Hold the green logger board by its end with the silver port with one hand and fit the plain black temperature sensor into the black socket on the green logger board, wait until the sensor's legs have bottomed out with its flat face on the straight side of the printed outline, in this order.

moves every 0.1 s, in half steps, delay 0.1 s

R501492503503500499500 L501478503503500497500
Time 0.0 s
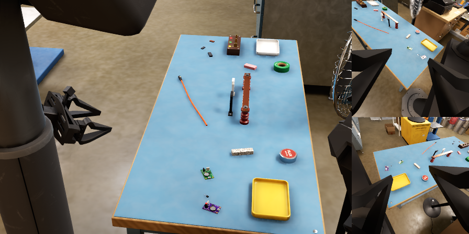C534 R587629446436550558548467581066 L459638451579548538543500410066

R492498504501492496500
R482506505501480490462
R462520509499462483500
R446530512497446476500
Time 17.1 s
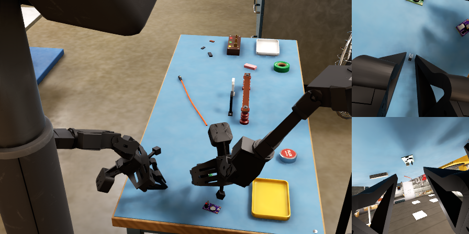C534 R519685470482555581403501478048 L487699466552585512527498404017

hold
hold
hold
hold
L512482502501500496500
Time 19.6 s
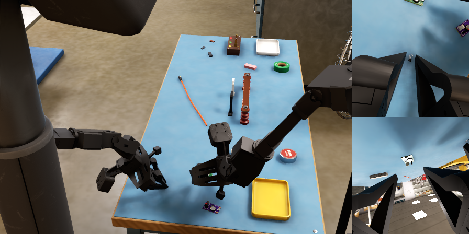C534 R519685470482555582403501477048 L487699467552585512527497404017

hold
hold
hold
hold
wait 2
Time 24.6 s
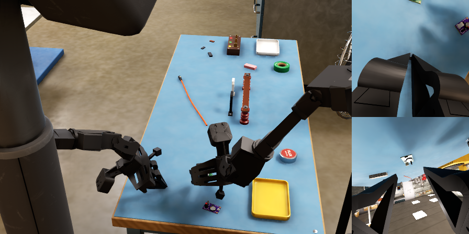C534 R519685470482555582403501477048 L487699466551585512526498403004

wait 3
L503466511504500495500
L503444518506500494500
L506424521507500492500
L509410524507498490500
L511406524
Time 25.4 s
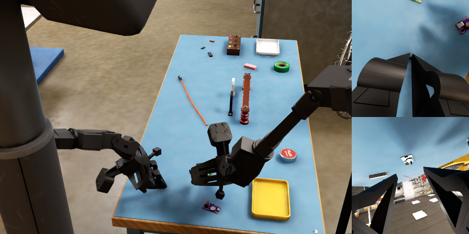C534 R519685470482555582403501477048 L486699466551585511526497403004

hold
hold
hold
hold
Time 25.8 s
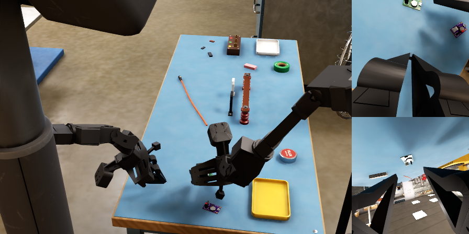C534 R519685470482555582403501477048 L486695466551585511526498403004

R489492513505500504493
R490498524505502504500
R487506534
R487512540505504506500
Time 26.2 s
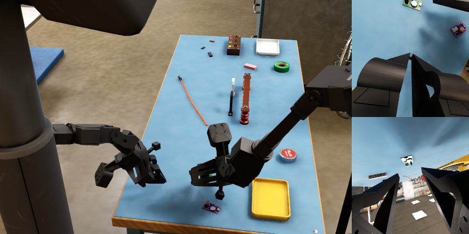C534 R518686470482555582403501477041 L486695466551585511526498403004

R489520541
R489524536
R491522529
R491516522507500504500
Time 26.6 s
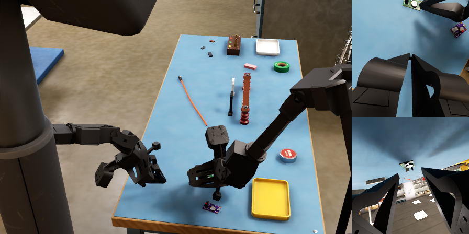C534 R517691474482555582402500478041 L486695466551585512526498403004

R492504518
hold
hold
R496494513501502503490
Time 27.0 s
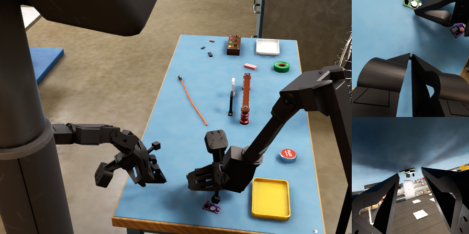C534 R517694476481553583403500478041 L486695466551585512526498403004

hold
hold
R498494512501502503500
R498494512501502503489
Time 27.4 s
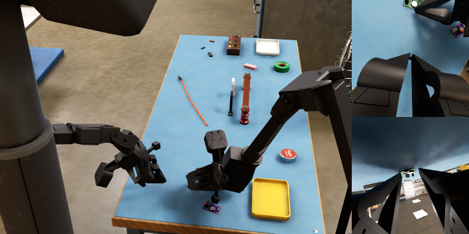C534 R516694476481553583402500478031 L486695466551585512526498403004

hold
R499494510501502503492
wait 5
R498480506503496503500 L513424511516504490500
R496468501505490504500 L515410507523514493500
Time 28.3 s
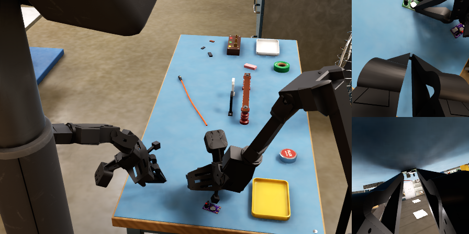C534 R516694476481553583402500478024 L486695467551585512526498403004

R488464492505476506500 L522402509539530496500
R480462485505464506500 L533410508554544500500
R474468481505454506500 L536438507564556510500
R471478480503448503500 L536460507569562515500
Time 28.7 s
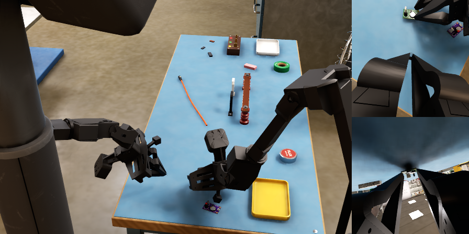C534 R515692474473552581405500468024 L487690468552584517514512402004

R471490478503446503500 L534466511572566518500
R469500478501448503500 L534470513573568521500
R475498480501454503500 L531470514572568523500
R478498483502464501500 L531464514572568525500
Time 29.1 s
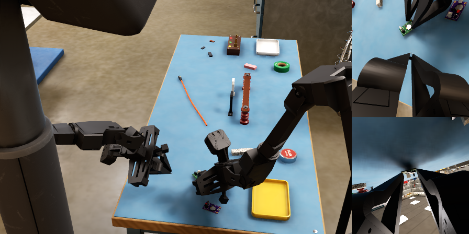C534 R511692471451552570417498444024 L490689469550582529476545414004

R485498495504476501500 L534460513572566525500
R486496506506488502500 L534460513571566527500
R490496512 L536462511571566527500
R491496514 L537462510571566529500
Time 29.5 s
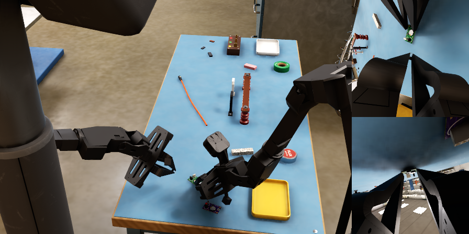C534 R508693468441553561428499431024 L493688471549577540441563450004

L537460510570566530500
L535460509572566531500
L535458509571566533500
L534460506571564533500
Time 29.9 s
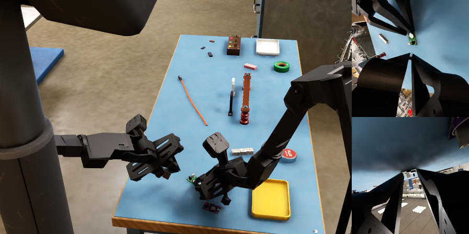C534 R507693469440551562428499431024 L496687472551571548419559499004

L532464506571564535500
L532464506569562534500
L530468505563556532500
L526474504556548530500
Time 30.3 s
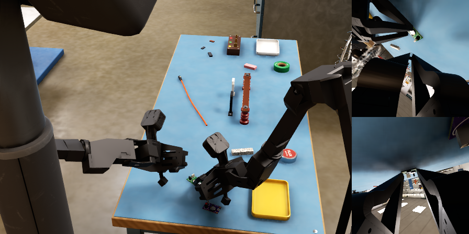C534 R507693469440551562428499431024 L499685474555563555417533546004

L523480501543538522500
L521482500533528515500
L519480500521518507500
L517478499
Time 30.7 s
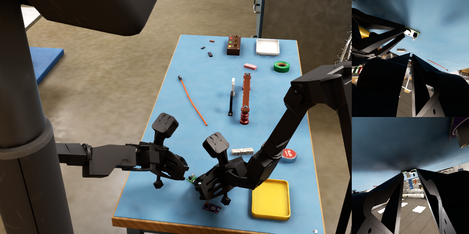C534 R507693469440551562428499431024 L501686475558559557427506568004

hold
hold
hold
L519472500504502493500
L522478503505502491500
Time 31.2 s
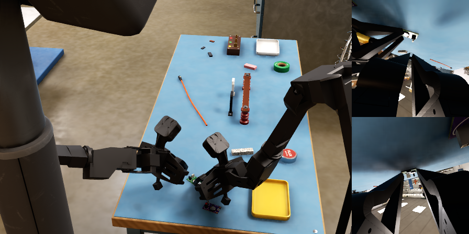C534 R507693469440551562428499431024 L501687475558558557429501571004

L522486511507500492500
L519490519507500492500
L519494521509500492500
L519494521
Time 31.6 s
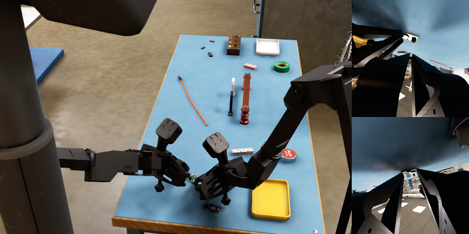C534 R507693469440551562428499431024 L502689476558557558429501571004

L516490522507500492500
L515484519507500492500
L511476518
hold
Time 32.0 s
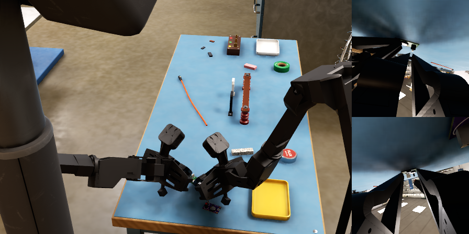C534 R507693469440551562428499431024 L504693477559556558429501571004

hold
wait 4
L510438516506500489500
L512414516508500488500
L506418514506500489500
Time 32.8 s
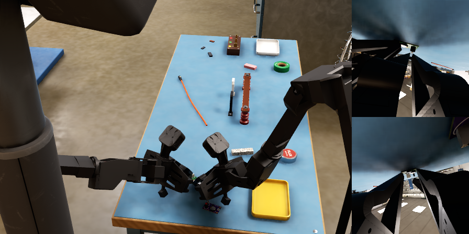C534 R507693469440551562428499431024 L504694477559555559430500571004

L499428510504498493500
L498436508
hold
hold
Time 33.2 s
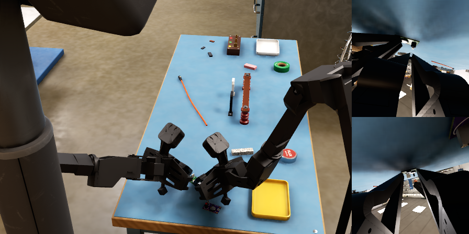C534 R507693469440551562428499431024 L504692477559555559430500571004

L505438510505500491500
hold
hold
hold
hold
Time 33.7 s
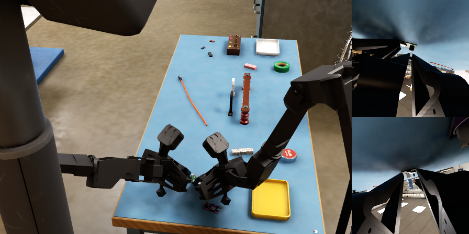C534 R507693469440551562428499431024 L503693477559556559430499571004

hold
L508436509
L508436507
L508436507505502491500
L510436507
hold
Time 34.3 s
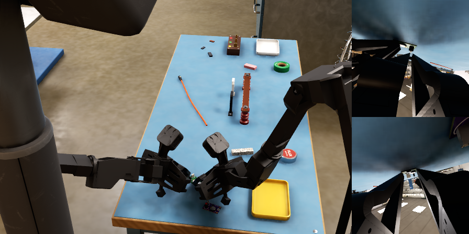C534 R507693469440551562428499431024 L503693477559556558430500571004

hold
hold
L509436511506500489500
hold
hold
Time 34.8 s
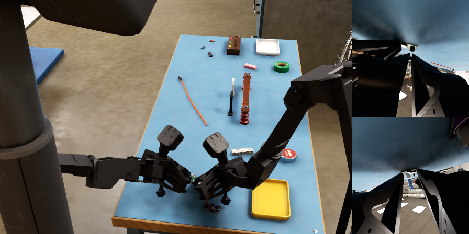C534 R507693469440551562428499431024 L503693476559556558430500572004

L507436511
hold
L507440511
L507454511504498493500
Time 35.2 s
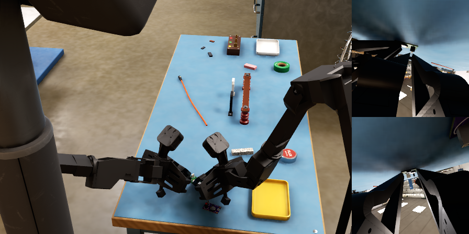C534 R507693469440551562428499431024 L503693476560556558430500572004

L507468513502498494500
L507472511
hold
L507472511504500495500
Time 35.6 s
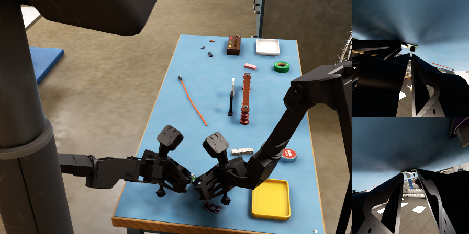C534 R507693469440551562428499431024 L503693476559556558430500571004

hold
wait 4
L508466513
L507468513
hold
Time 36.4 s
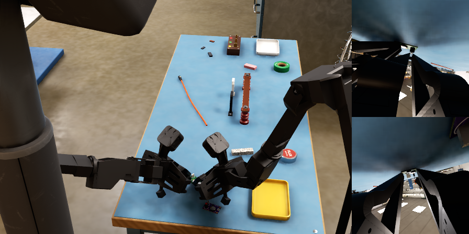C534 R507693469440551562428499431024 L503694476559556558430500572004

L507472513
L505474512
L505476512
hold
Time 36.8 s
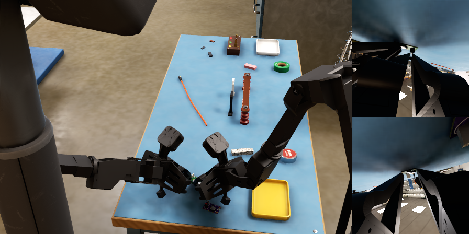C534 R507693469440551562428499431024 L503694476560556558430500572004

L505474512
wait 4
L504474514
hold
hold
L502474513
L502480513
L500484513503498497500
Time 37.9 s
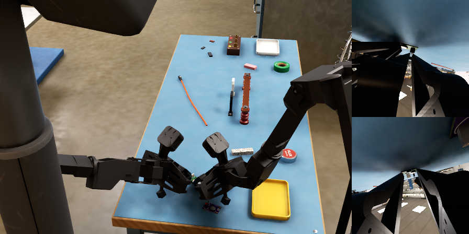C534 R507693469440551562428499431024 L503694476560555558430500572004

L500488513501498498500
L498492512
L499492510
hold
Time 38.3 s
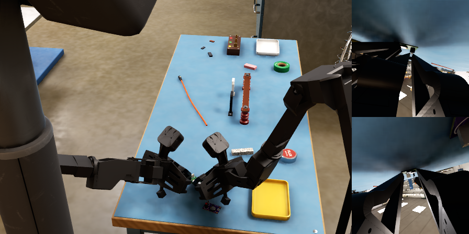C534 R507693469440551562428499431024 L503694477560555558430500572004

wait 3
L505458512504498495500
L508430515506498489500
L510422514
hold
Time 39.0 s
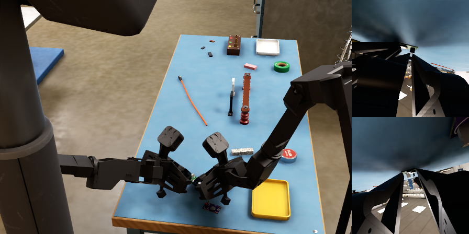C534 R507693469440551562428499431024 L503694477560555558430500572004

L510422514506500489506
hold
hold
hold
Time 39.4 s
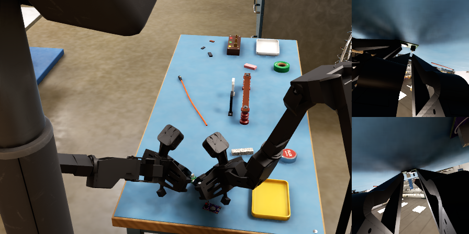C534 R507693469440551562428499431024 L503693477560556558430501572004

hold
L507436513
L505444512506500494500
L503448511
L503450511
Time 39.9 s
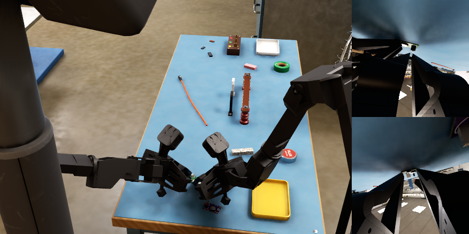C534 R507693469440551562428499431024 L504693477560555558430500572004

L503450511504498493500
hold
hold
hold
hold
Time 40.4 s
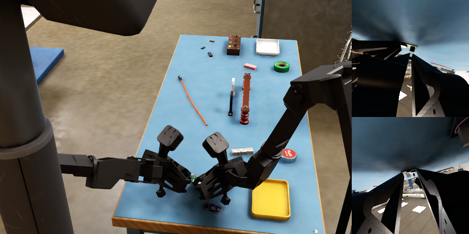C534 R507693469440551562428499431024 L503693477560555558430500572004

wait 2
L505452512
L505456512
L505462512502500494500
L503468511
L503474511501500496500
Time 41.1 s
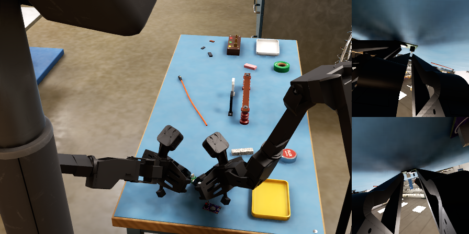C534 R507693469440551562428499431024 L503694477560556558430500572004

L503476511
L503480509503498497500
L501484509
L501488509503498499500
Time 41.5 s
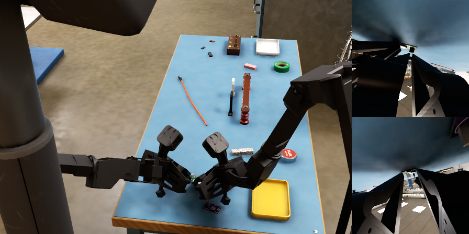C534 R507693469440551562428499431024 L503694477560556558430500572004

L500490508
L498494508500498500500
L498498508
hold
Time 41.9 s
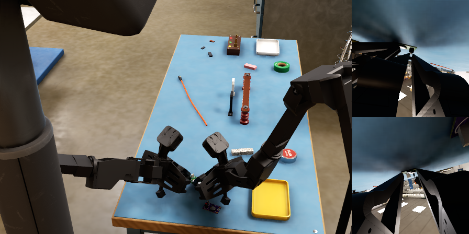C534 R507693469440551562428499431024 L503694477559556558430500572005

hold
hold
hold
hold
L501480509503498497510
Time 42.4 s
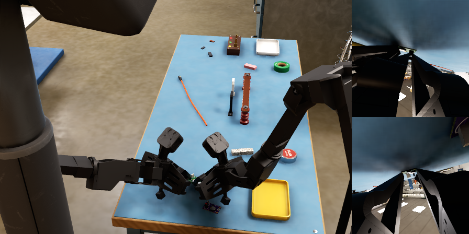C534 R507693469440551562428499431024 L503695476559556558430500572004

L503472509504500495508
L503470509
L505464510
L510436516505498491500
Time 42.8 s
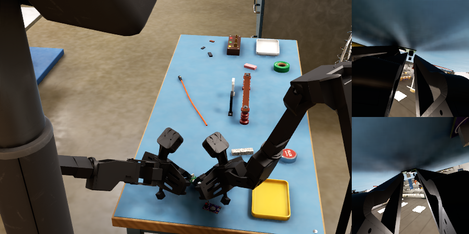C534 R507693469440551562428499431024 L503695477559556558430500572012

L514408521508498488500
L516396524509498484500
L517390524
L516398522509498484500
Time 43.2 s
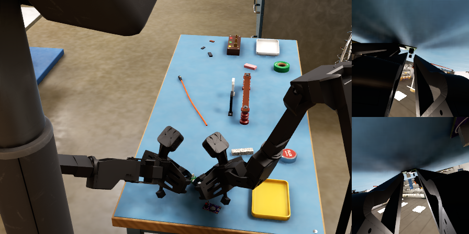C534 R507693469440551562428499431024 L503694477559556558430500571012

L515410519
hold
hold
hold
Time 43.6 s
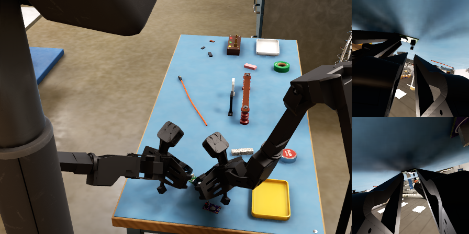C534 R507693469440551562428499431024 L504691478560554559430500571012

L512424514506498489488
hold
hold
L511428512
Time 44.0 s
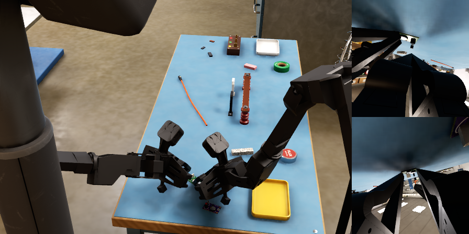C534 R507693469440551562428499431024 L504691478559554559429500571000

hold
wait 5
L510440509506500489500
L508450507505502491500
L506462502504502493500
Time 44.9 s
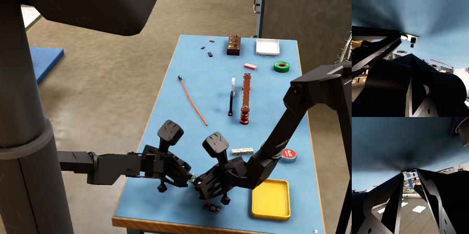C534 R507693469440551562428499431024 L504690478560554559429500571000

L503474499502502494500
L503478499501502496500
L503478499501502496500
L504476499
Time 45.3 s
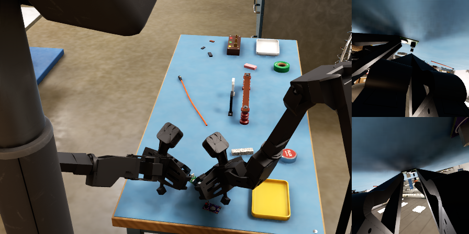C534 R507693469440551562428499431024 L503692477560555558430501571000

hold
hold
hold
hold
hold
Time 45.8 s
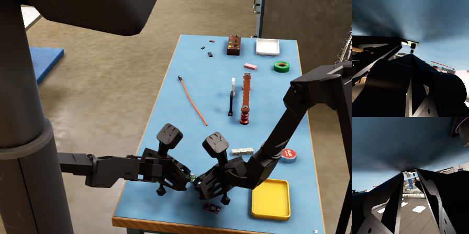C534 R507693469440551562428499431024 L503692477560554558430500572000

hold
L503478503501500496500
L503484503501500498500
L501488503
L501494504500500500500
L497502503
L494512505499498502500
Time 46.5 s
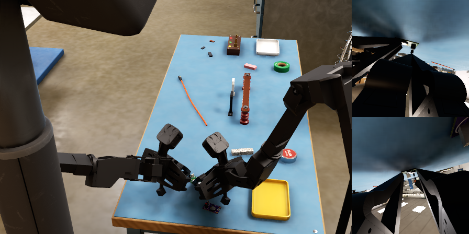C534 R507693469440551562428499431024 L503692477560555558431500572000

L491522503497498503500
L487530502496498505500
L483540501496496507500
L479550500495496509500
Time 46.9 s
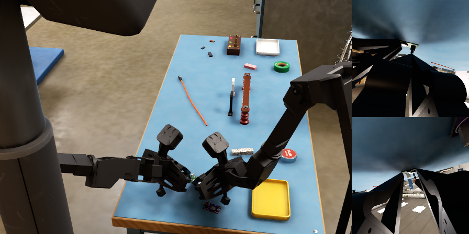C534 R507693469440551562428499431024 L503693477560555558431500572000

hold
L480552498
L480552498493496508500
hold
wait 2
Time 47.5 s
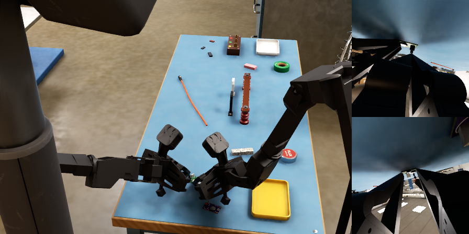C534 R507693469440551562428499431024 L503693477560555558430501572000

hold
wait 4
L494494505499498502500
L506442508504500493500
L508420502
